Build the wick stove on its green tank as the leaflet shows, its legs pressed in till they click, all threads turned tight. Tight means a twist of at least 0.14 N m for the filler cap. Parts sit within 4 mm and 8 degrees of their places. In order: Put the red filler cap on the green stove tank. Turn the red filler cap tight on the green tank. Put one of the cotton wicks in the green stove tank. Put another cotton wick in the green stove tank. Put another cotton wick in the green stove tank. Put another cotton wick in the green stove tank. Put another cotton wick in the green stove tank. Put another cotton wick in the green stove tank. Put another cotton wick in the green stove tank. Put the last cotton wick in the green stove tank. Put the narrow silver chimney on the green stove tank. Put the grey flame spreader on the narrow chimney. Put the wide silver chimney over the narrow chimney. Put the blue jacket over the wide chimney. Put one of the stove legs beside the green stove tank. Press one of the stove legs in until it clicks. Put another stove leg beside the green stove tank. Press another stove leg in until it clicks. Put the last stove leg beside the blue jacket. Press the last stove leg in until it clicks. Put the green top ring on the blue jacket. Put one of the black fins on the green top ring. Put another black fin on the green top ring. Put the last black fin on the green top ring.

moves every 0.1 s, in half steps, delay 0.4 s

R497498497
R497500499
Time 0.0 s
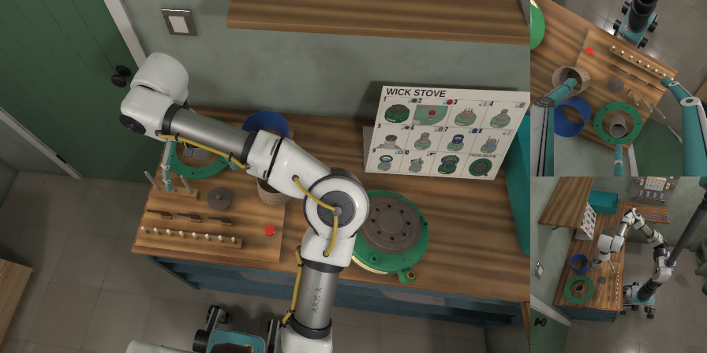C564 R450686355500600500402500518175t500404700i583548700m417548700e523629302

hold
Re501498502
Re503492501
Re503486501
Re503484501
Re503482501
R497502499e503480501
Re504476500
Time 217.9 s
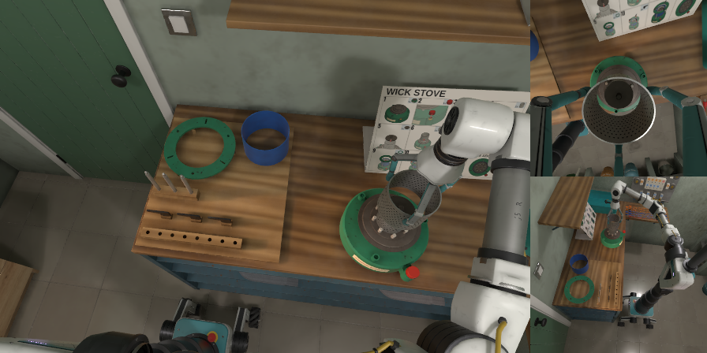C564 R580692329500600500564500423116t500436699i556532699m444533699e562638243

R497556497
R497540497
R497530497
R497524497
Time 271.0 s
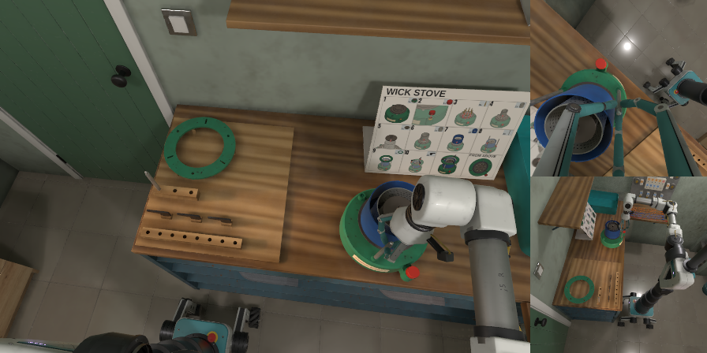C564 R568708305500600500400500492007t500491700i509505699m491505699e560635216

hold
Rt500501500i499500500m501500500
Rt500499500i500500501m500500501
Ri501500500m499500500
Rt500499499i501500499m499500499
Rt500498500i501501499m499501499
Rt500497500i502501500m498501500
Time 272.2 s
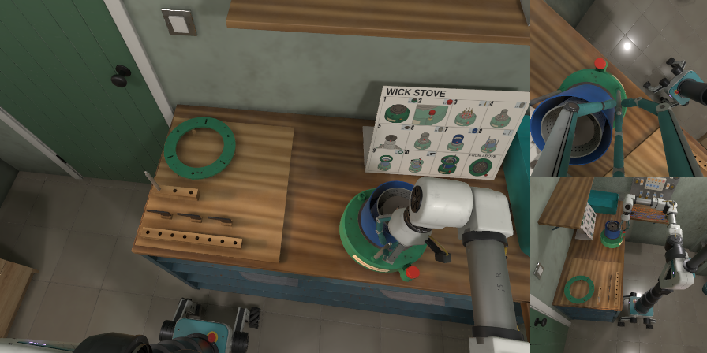C564 R568709305500600500400500492014t500487700i512506699m488507699e560635216

hold
R497492499
R497482499
R497472499
R497466497
R497470497
hold
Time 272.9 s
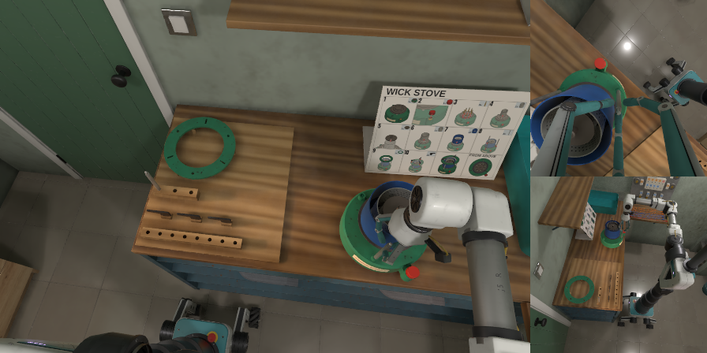C564 R568709305500600500400500492020t500484699i514508699m486508699e560635216

hold
hold
hold
Rt500502500i498499500m502499500
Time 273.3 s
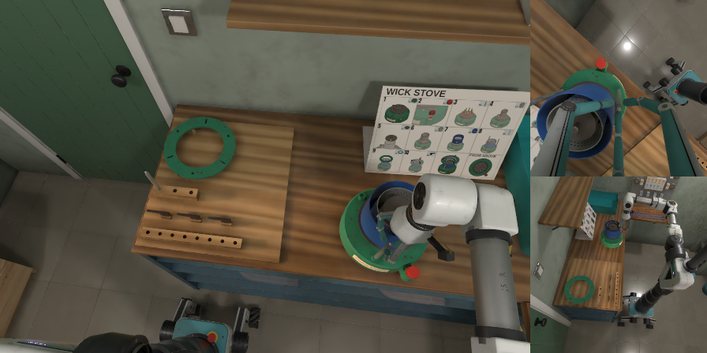C564 R568704305500600500400500492020t500484699i514508699m486508699e560634215

Rt500505500i496498500m504498500
Rm504498500
Rt500505500i496498500m504498500
Rt500505500i496498500m504498500
Ri496498500m504498500
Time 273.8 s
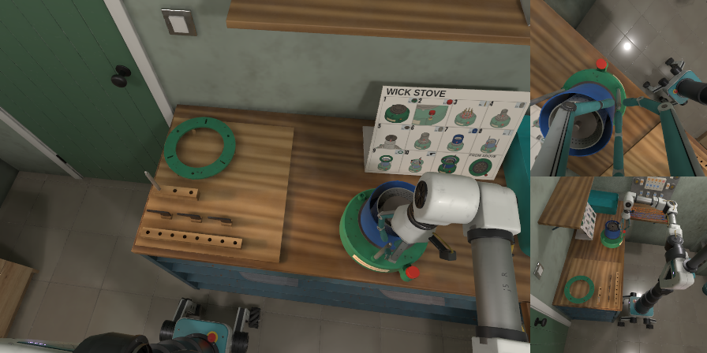C564 R568704305500600500400500492016t500486699i512507699m487507699e560634216

Rt500505500i496498500m504498500
Rt500502499i497498499m503498499
Rt500506497i492495496m508495496
Rt500509496i487492494m514492494
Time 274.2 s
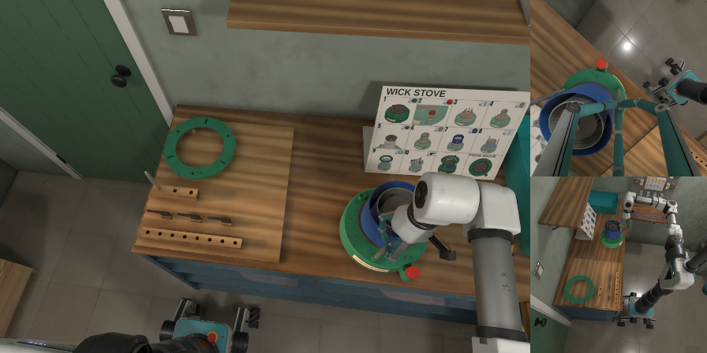C564 R568704305500600500400500492007t500491699i509505699m491505700e560634216

Rt500510496i487492494m514492494
hold
Ri487493494m513493494
hold
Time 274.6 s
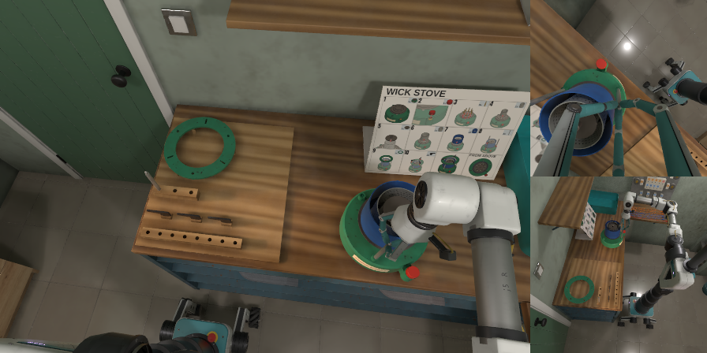C564 R568704305500600500400500492004t500493699i507504699m492504699e560634216

hold
R497506499
R497514499
R497524499
R497530497
R498532496
hold
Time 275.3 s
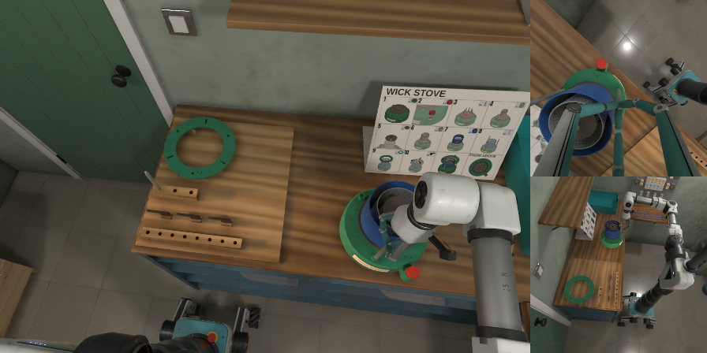C564 R568704305500600500400500492003t500493699i507504699m493504699e560634216

R501528497
hold
hold
R501516497
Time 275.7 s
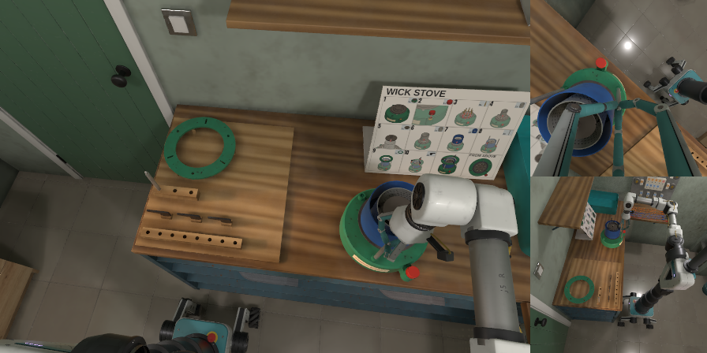C564 R567705305500600501400500493002t500493698i506503697m493503698e560634215

R501504497
R501494497
R497484499
R495484498
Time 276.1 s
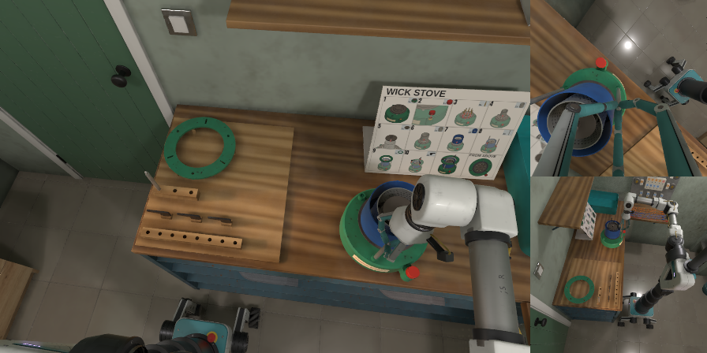C564 R567705305500600501400500493002t500493698i506503697m493503697e560634215

Ri487492495m513493495
Rm515492494
hold
R495488498
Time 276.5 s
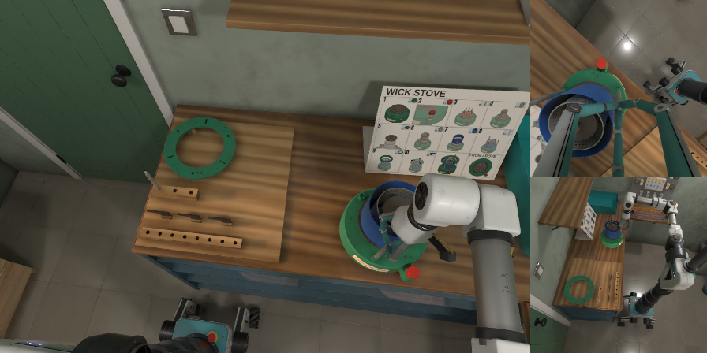C564 R568704305500600500400500493003t500493698i507504698m492504698e560634216

hold
hold
Rt500505498i493496497m507497497
Rt500499500i499500500m500500499
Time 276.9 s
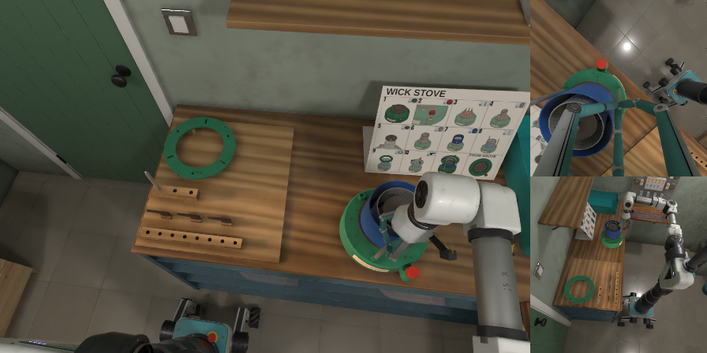C564 R568704305500600500400500492003t500493699i507504699m493503699e560634216

Ri501500500m499500500
Rt500499500i501501500m499501500
Rt500499500i502501500m498501500
Rt500498500i502502500m498502500
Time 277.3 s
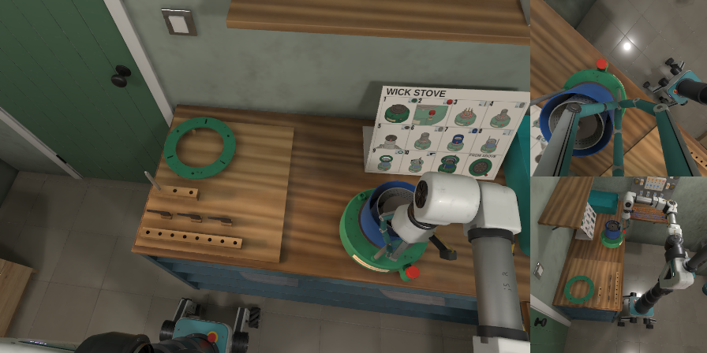C564 R568704305500600500400500492005t500492699i508504699m492503699e560634216

Rt500491500i507504500m493505500
Ri506504500
Ri505503500
Ri502502500
R497488499
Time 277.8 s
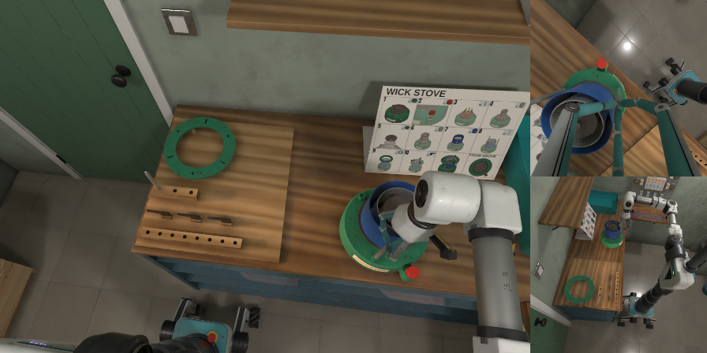C564 R568703305500600500400500492011t500488699i510505699m489505699e560634216

R497468499m499501500
R491454500500498500500
R484450503500496500500
R465456509500492500500
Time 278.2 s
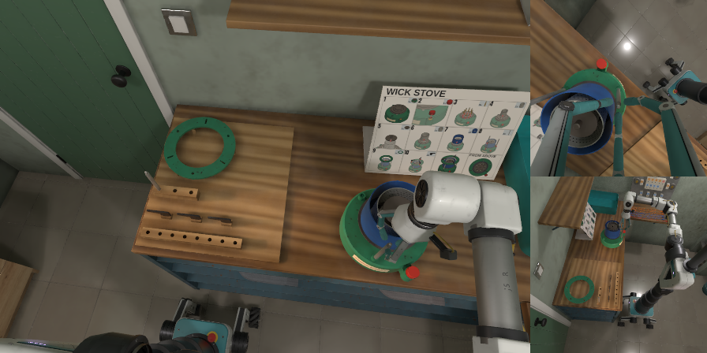C564 R568703305500600500400500492025t500481699i516509699m484509699e560634216

R438464519500488500500
R409474528500484500500
R383482537500482500500
R365490541499480498500
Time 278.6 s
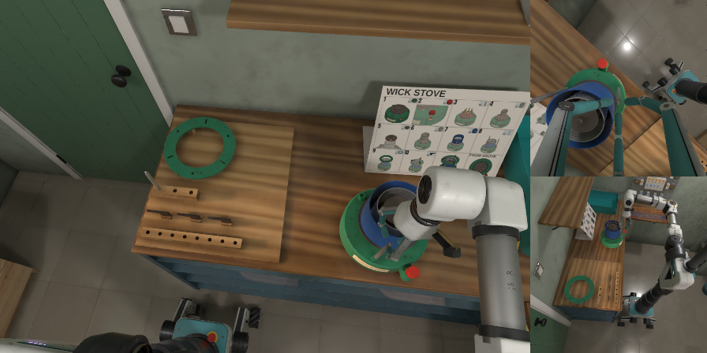C564 R567697305500600500400500491026t500481699i516510699m483510699e560634217

R356496545500478500500
R352500547500476500500
R350504548500476500500
R350506548500476500500e499512599
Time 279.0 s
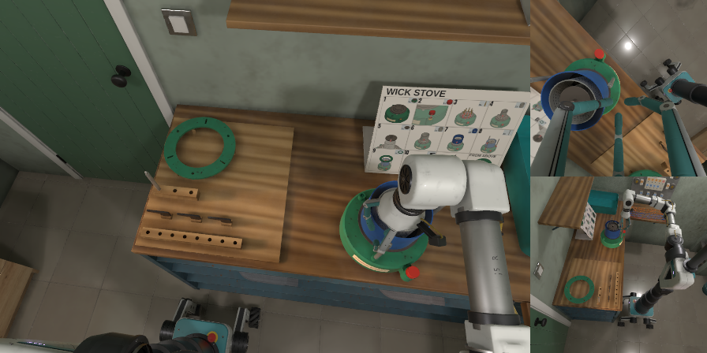C564 R554694310500600500401500484026t500481699i516510699m483510699e561635223

R350508548500476500500e493510606
R350510548501476502500
R351510545501476502500
R351512545501476502500
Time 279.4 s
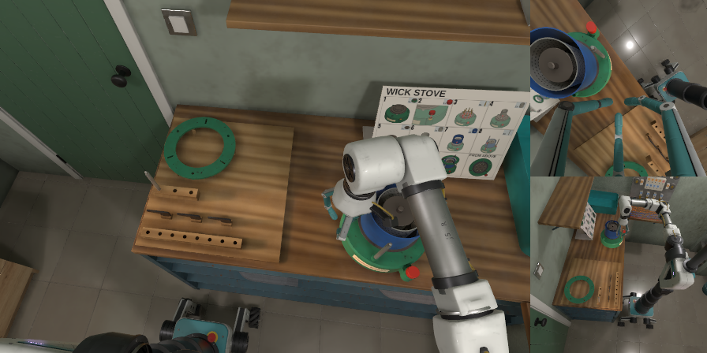C564 R533694317501600500404501472026t500481699i516510699m483510699e562638238

R351512545500476500500
R350514546500476500500
R350514546500476500500e447512627
R352514547501476502500
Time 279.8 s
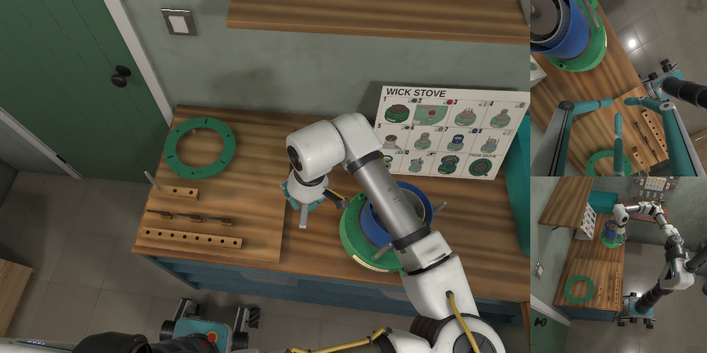C564 R513696324500600500408500461026t500481699i516510699m483510699e560639252

R352514547501476502500
R352514547501476502500
R351514545500476500500
R351514545500476500500
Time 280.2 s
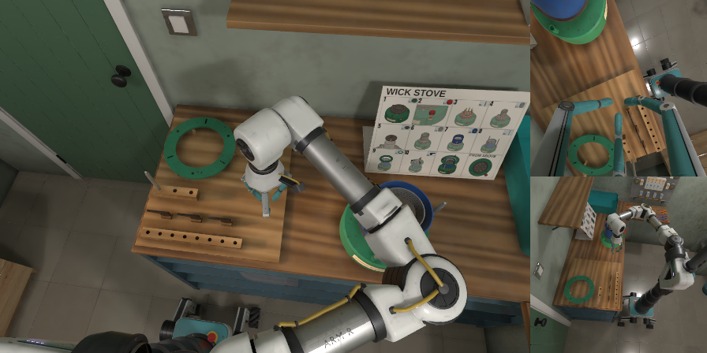C564 R488698333501600500414500449026t500481699i516510699m483510699e551642278

R351514545500476500500
R352514547503476501500
R352514547503478501500
R352514547503476501500
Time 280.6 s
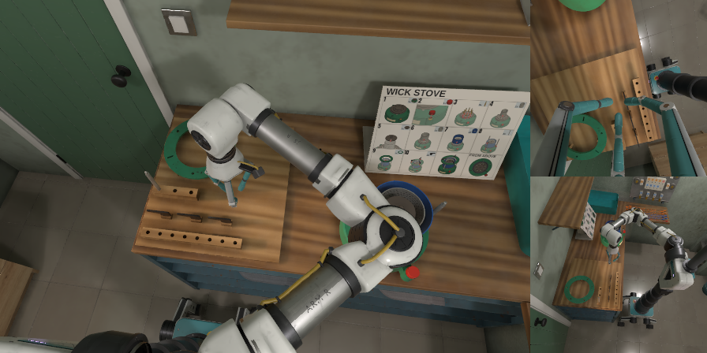C564 R467701341500600499421500438026t500481699i516510699m483510699e538643297

R352516547500476500500
R352518547500476500500
R352522547501476502500
R356526545503478501500
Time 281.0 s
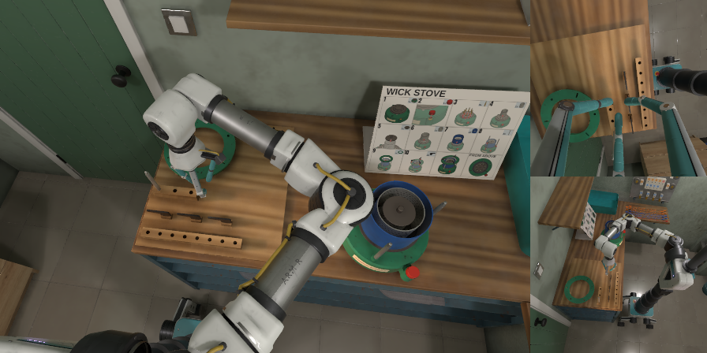C564 R445703349500600500430500429026t500481699i516510699m483510699e521645313

R363534542503478501500
R382536535503480501500
R406532529503484501500
R435524521503488501500
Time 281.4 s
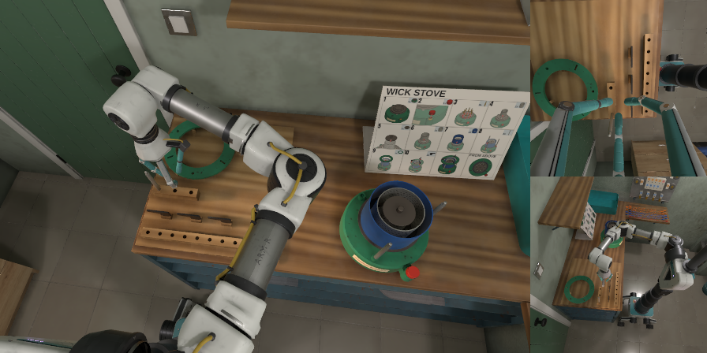C564 R423706357500600499439499421026t500481699i516510699m483510699e500646323

R461514511
R478508505
hold
hold
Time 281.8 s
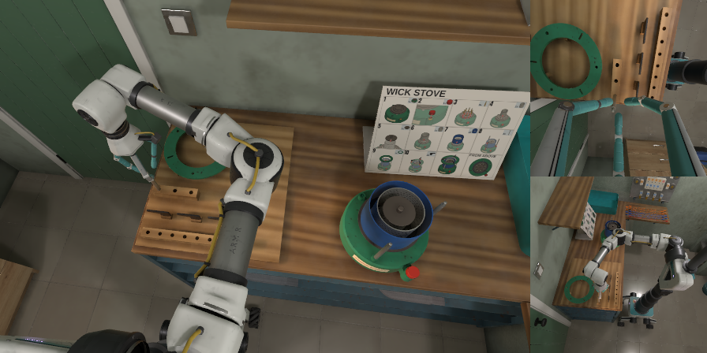C564 R405712363500600499447500415026t500481699i516510699m483510699e485647328

hold
hold
hold
R500510500
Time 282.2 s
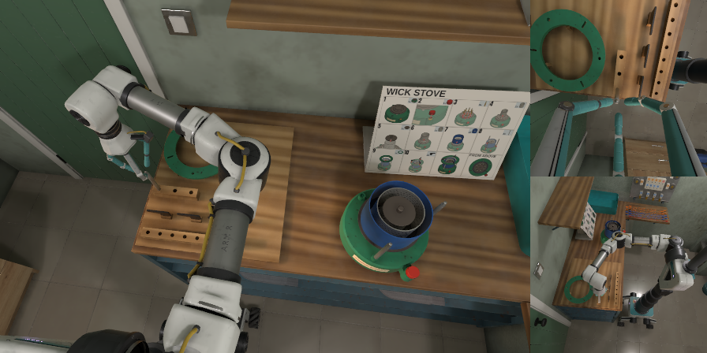C564 R402713364500600500449500414026t500481699i516510699m483510699e483648328

R500522504
R500536504
R500540504
R498538501
R499534498500500500500
R499530498
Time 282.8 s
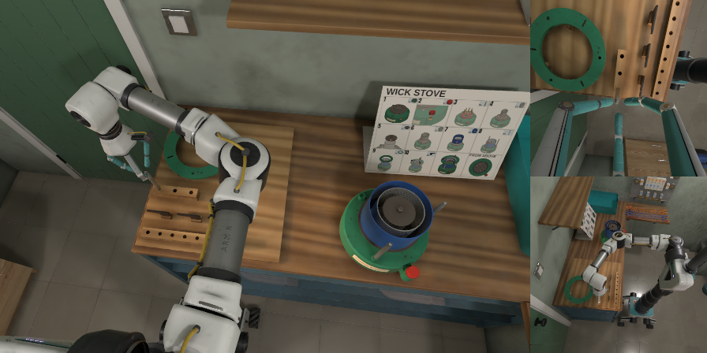C564 R402715365500600500449500414026t500481699i516510699m483510699e483649328

R499526498
R497518499
hold
R497502497
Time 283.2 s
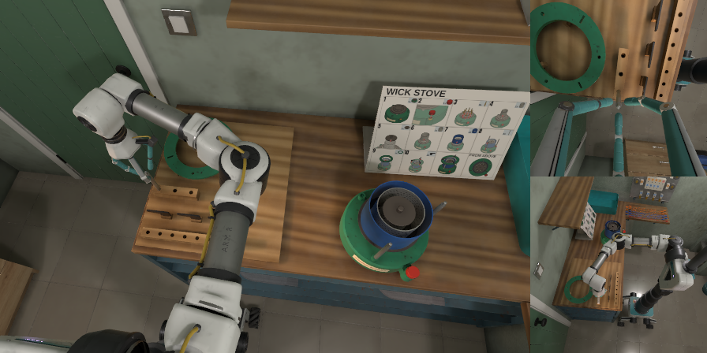C564 R402721365500600500449500414026t500481699i516510699m483510699e483652328

hold
hold
Rt500511500i491495500m510495500
hold
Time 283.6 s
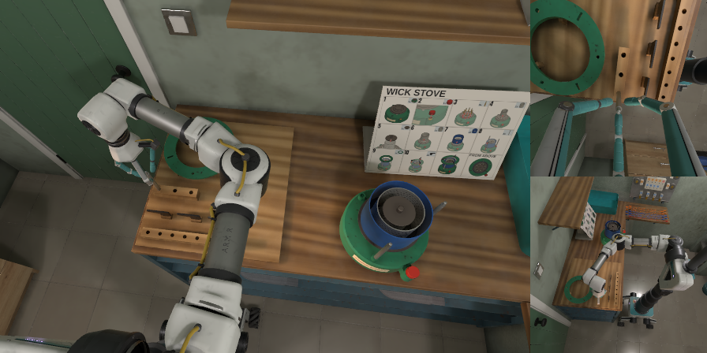C564 R402724365500600500449500414026t500481699i516510699m483510699e483653328

hold
Ri497498500m503498500
Rt500504500i495496499m505496500
Rt500505499i492495498m507495499
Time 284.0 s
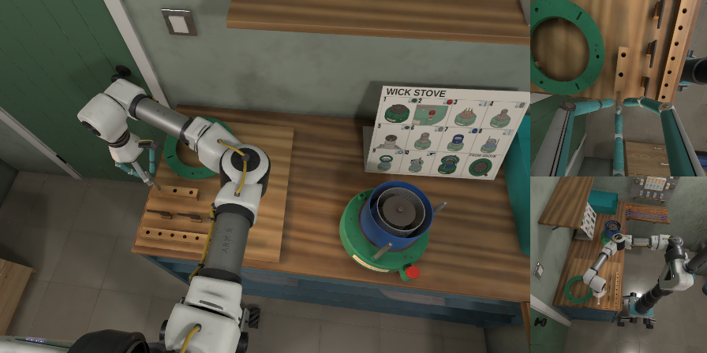C564 R402724365500600500449500414011t500489699i510506700m490506699e483653328

Rt500506498i490494497m509494498
Rt500507497i489493496m510493496
Rt500509497i488493495m511493495
Rt500510496i486492494m512493493
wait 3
R497474499
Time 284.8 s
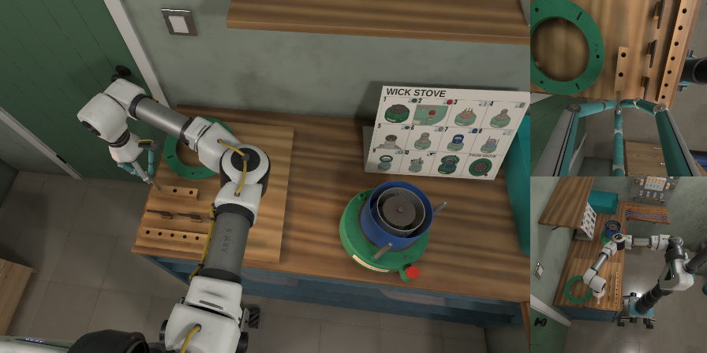C564 R402724365500600500449500414007t500490700i509505700m491504701e483653328

R497452499
R497428499
R498420496
R498422496
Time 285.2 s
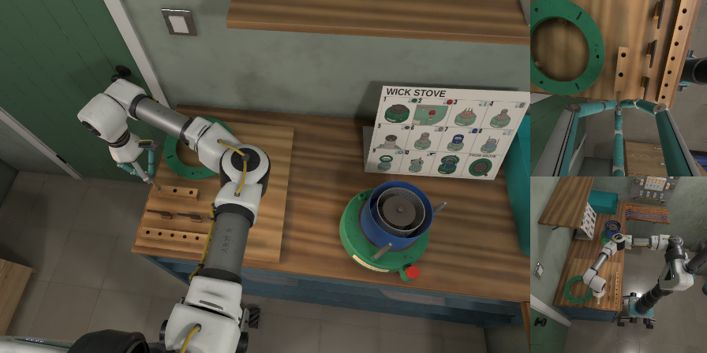C564 R402724365500600500449500414007t500490699i508505700m491505699e483653328

R503428497500498500500
R521438497500494500500
R542446496500488500500
R576454494499482498500
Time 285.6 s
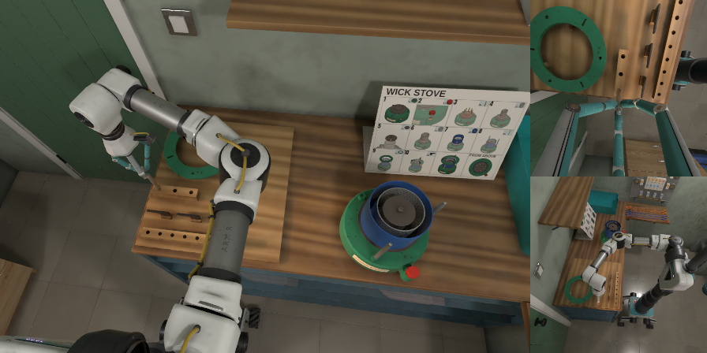C564 R402713365500600500449500414007t500490699i508505700m491505699e483648328

R604460493499476498500
R627466491500472500500
R642472489500470500500
R648478488500470500500
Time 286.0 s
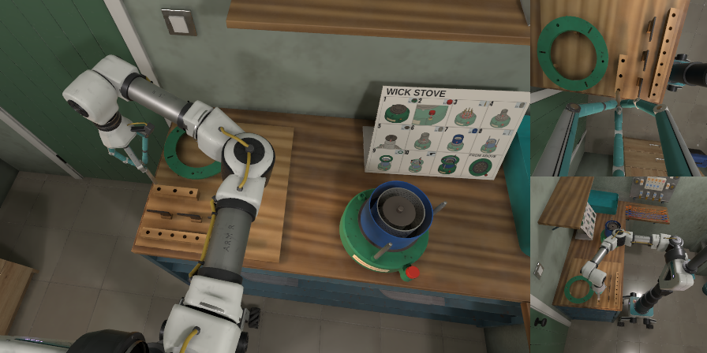C564 R407705365500600500453500411007t500490699i508505700m491505699e488643328

R650482487499470498500
R648486488499470498500
R648490488499470498500
R651492489499470498500
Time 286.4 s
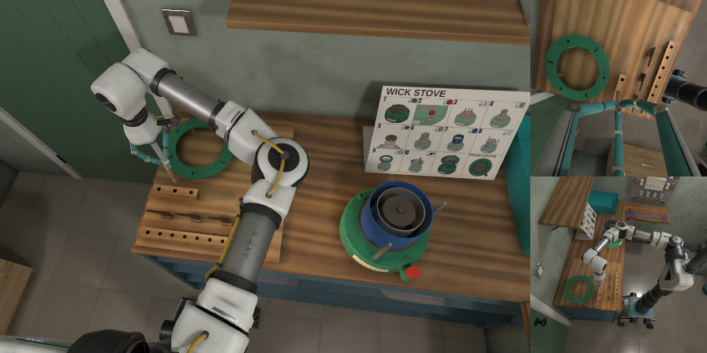C564 R428700364500600501467500406007t500490699i508505700m491505699e506642322

R650494487499468498500
R652496486499468498500
R650498487499468498500
R650500487499470498500
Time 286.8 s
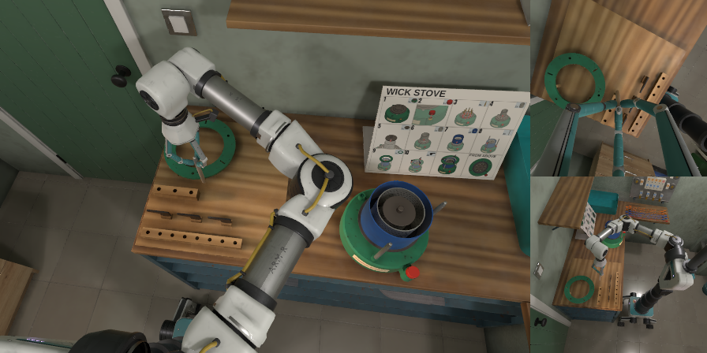C564 R451699362500600500482500402007t500490699i508505700m491505699e523641312

R650500487499470498500
R651500489499470498500
R653498488500468500500e564492414
R651494489500468500500e561490411
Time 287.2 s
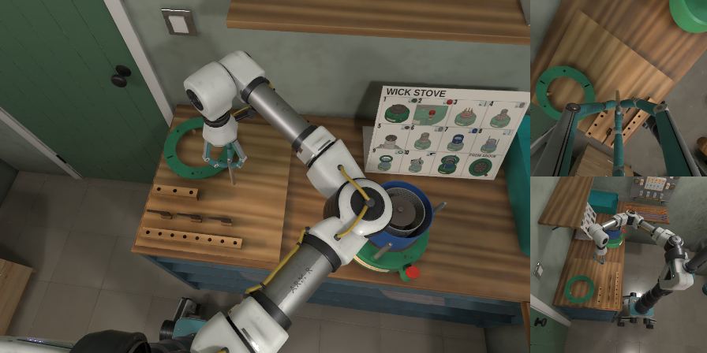C564 R474699360500600500499500400007t500490699i508505700m491505699e537641299

R653492488500468500500
R651490489500470500500
R651492489499470498500
R649492490501470497500
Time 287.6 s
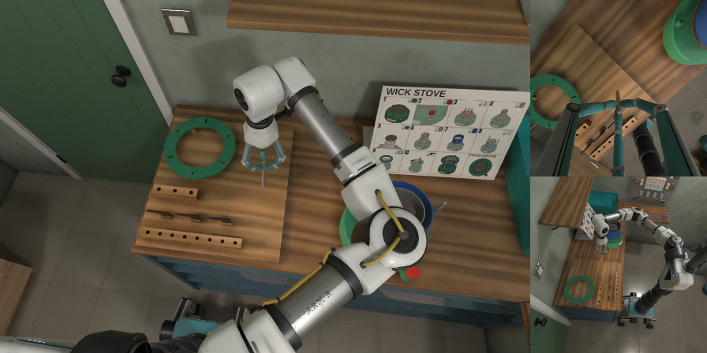C564 R498699358500600500515500401007t500490699i508505700m491505699e547641286

R651492489501468497500
R651490489502468499500
R651490489500468500500
R645492490500470500500
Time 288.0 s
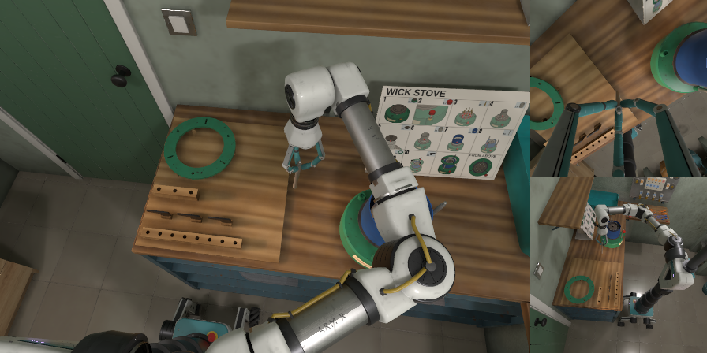C564 R521698357500600500531500405007t500490699i508505700m491505699e553639275

R636492489499472498500
R614494490501476497500
R591496492501480497500
R557502494
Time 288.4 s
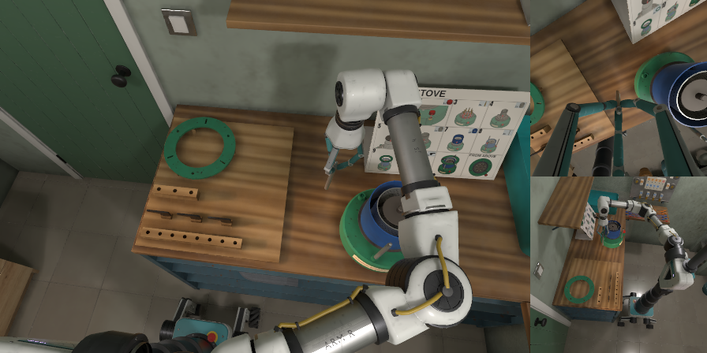C564 R544697355499600500546500411007t500490699i508505700m491505699e556639268

R529510496
R510512498
R501512497
hold
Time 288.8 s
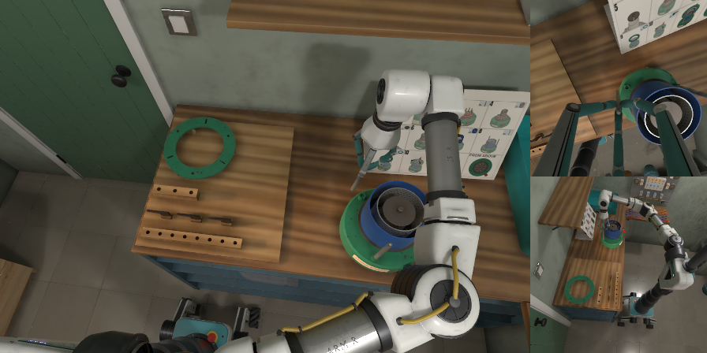C564 R560697354500600500556500417007t500490699i508505700m491505699e557638266

hold
hold
hold
hold
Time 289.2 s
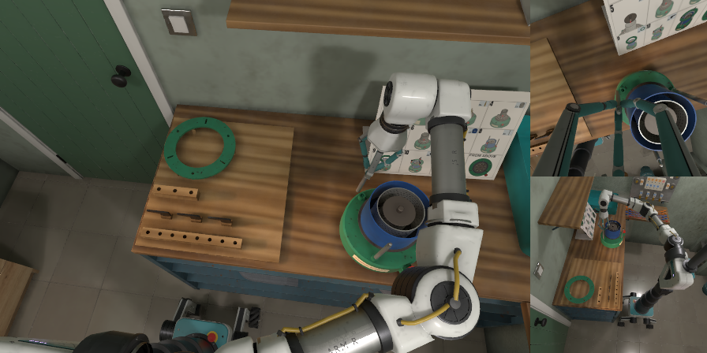C564 R562699354500600500557500418007t500490699i508505700m491505699e557639265

hold
hold
hold
R495494498
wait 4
R506500495
R516506491
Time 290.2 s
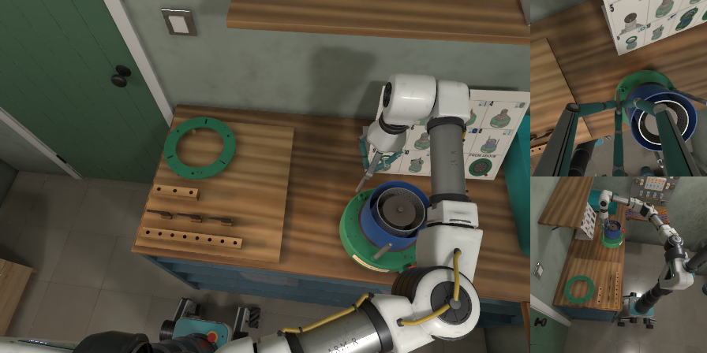C564 R561699354500600500556500417007t500490699i508505700m491505699e557639265

R523510488
R523512488
R516514491
R506518493
R500520496
R498522496
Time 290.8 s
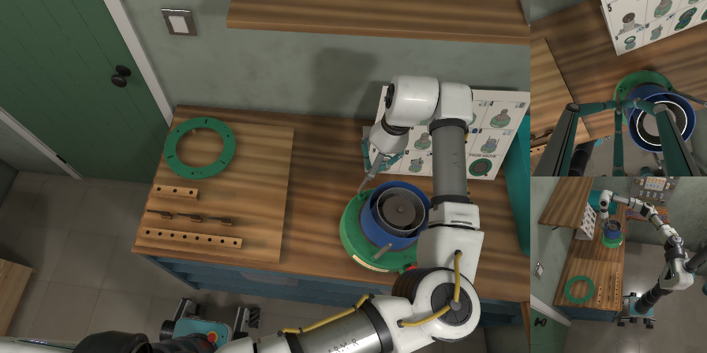C564 R564701353500600500556500417007t500490699i508505700m491505699e557639264

R493520494
R490518493
R490518492
R490518493e501502497
